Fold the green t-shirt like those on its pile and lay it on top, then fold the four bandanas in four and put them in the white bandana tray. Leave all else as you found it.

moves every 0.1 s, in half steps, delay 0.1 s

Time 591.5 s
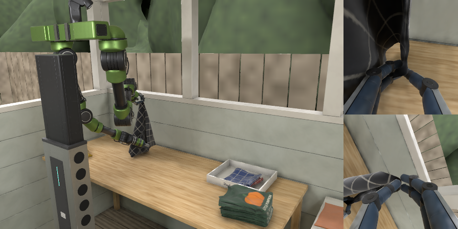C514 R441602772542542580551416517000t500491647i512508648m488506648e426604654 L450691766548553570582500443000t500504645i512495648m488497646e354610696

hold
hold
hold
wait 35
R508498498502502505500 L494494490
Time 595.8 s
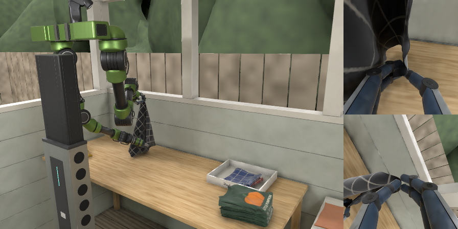C514 R444602772543543580555418515000t500491647i512508648m488506648e427604654 L449690764548554569582500443000t500504645i512495648m488497646e351610694

R534494500505510516500 L480476474
R535494498505510516500 L480474474499502502500
R535496494505510516500 L480474474499500502500
R535496489505512516500 L480470474496500503500
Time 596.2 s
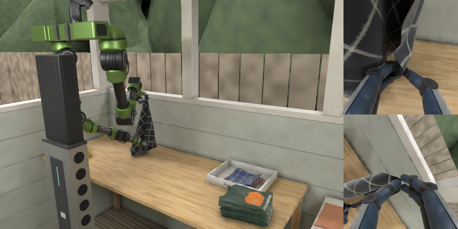C514 R450601773543545578564423509000t500491647i512508648m488506649e430603655 L445685760548555568582500442000t500504645i512496648m488497646e343611689

R533498486504512518500 L478470473
R533498481506512519500 L478468473496502503500
R530500477506512519500 L478466473496502503500
R532500474506514519500 L477464472496502503500
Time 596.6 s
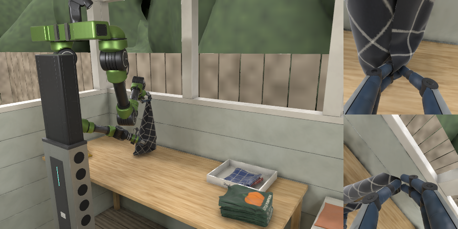C514 R455601771544547577570429504000t500491647i512508648m488506648e431604655 L442681756548557567582500442000t500504645i512496648m488497646e339611685

R534498470505516521500 L473462470495502504500
R537500470505516521500 L470460471497504505500
R537500468507516522500 L466458471496504507500
R540500467507516522500 L464454474496504507500
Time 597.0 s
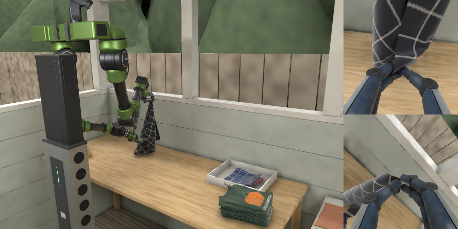C514 R460600767544550574578437496000t500491647i512508648m488506648e433605652 L438675752547560565581501441000t500504645i512496648m488497646e332611681

R541500465506518523500 L463452476494504506500
R544498464506518523500 L462450478494504506500
R545500463506518523500 L463450480494504506500
R545500463506518523500 L467448485494504506500
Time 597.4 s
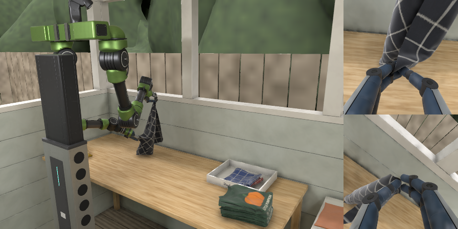C514 R467600762545553572584447487000t500491647i512508648m488506648e435606649 L433668748547563562579502439000t500504645i512496648m488497646e326610676

R546500461507518526500 L469446490494504506500
R545500463507518526500 L474442498495504509500
R547500462507520526500 L477442501497504510500
R546500461505522525500 L480440508497506510500
